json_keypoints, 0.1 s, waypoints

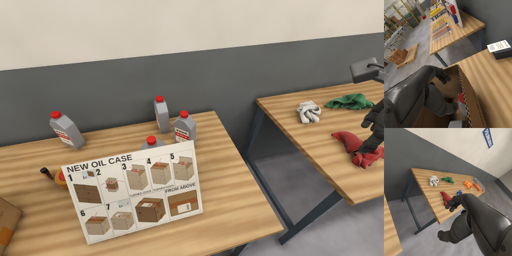R 327 -365 1221, 11 -9 -99, 75 -64 14, 58, tips 15 10 125, 24 83 125, 6 83 125, -10 40 66, -22 39 60. L 284 833 1072, 12 6 -99, 40 -92 -1, 58, tips 15 -10 124, 23 -83 126, 6 -83 125, -10 -40 66, -22 -39 60. Base. Head 0 43. Camera 72 2 1484, 73 0 -69, 0 -100 0
{"right": {"points": [313.5, -354.5, 1339.3, 297.8, -340.0, 1215.0, 356.6, -390.0, 1226.2], "thumb": [15.0, 10.1, 124.6], "index": [23.7, 83.2, 125.4], "middle": [6.3, 83.0, 125.3], "ring": [-10.0, 40.0, 65.9], "little": [-21.6, 39.0, 60.0]}, "left": {"points": [268.6, 825.1, 1190.7, 299.2, 797.1, 1071.6, 267.8, 868.4, 1072.2], "thumb": [14.8, -10.3, 124.1], "index": [23.3, -83.2, 125.7], "middle": [6.4, -83.3, 125.4], "ring": [-9.9, -40.1, 65.7], "little": [-21.6, -39.2, 59.6]}, "base": [0.0, 0.0, 0.000], "head": [-0.001, 0.759]}

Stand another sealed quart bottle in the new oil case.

{"right": {"points": [314.5, -356.0, 1339.3, 298.4, -340.3, 1215.1, 357.5, -389.9, 1225.6], "thumb": [15.0, 9.9, 124.5], "index": [23.6, 83.5, 125.4], "middle": [6.6, 83.8, 125.3], "ring": [-10.2, 40.1, 66.6], "little": [-21.1, 39.0, 59.6]}, "left": {"points": [266.1, 819.9, 1254.2, 296.3, 791.9, 1135.0, 265.0, 863.0, 1135.6], "thumb": [14.9, -10.0, 124.1], "index": [23.2, -83.4, 125.7], "middle": [6.4, -83.0, 125.4], "ring": [-10.0, -40.9, 65.0], "little": [-21.4, -39.2, 59.6]}, "base": [-0.1, -0.1, 0.001], "head": [-0.004, 0.759]}
